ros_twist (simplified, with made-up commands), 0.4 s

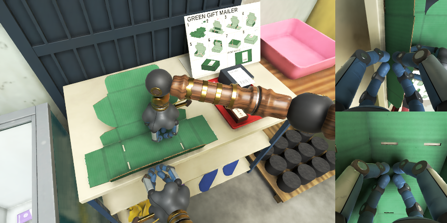R 743 -53 841, 1 0 -100, -59 81 -1, 16, tips 0 -18 179, 18 0 179, 0 17 179, -17 0 179. L 603 50 858, 89 -14 -43, 41 65 64, 14, tips 0 17 178, 17 0 179, 0 -17 179, -17 0 179. Base. Camera 362 152 1530, 53 -32 -78, -53 -85 0

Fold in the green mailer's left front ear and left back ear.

right_twist: {linear: {x: -0.001, y: 0.001, z: 0.026}, angular: {x: 0.00, y: 0.00, z: 0.00}}
right_gripper: {position: 0.043}
right_thumb: {thumb_x: 0.000, thumb_y: -0.019, thumb_z: -0.002}
right_index: {index_x: 0.024, index_y: -0.001, index_z: 0.001}
right_middle: {middle_x: 0.000, middle_y: 0.021, middle_z: -0.001}
right_ring: {ring_x: -0.022, ring_y: -0.003, ring_z: 0.000}
left_twist: {linear: {x: -0.013, y: 0.007, z: 0.001}, angular: {x: 0.00, y: 0.00, z: 0.00}}
left_gripper: {position: 0.025}
left_thumb: {thumb_x: 0.000, thumb_y: 0.020, thumb_z: 0.000}
left_index: {index_x: 0.017, index_y: 0.000, index_z: 0.000}
left_middle: {middle_x: 0.001, middle_y: -0.019, middle_z: -0.001}
left_ring: {ring_x: -0.019, ring_y: -0.002, ring_z: 0.000}
cmd_vel: {linear: {x: 0.000, y: 0.000}, angular: {z: 0.000}}
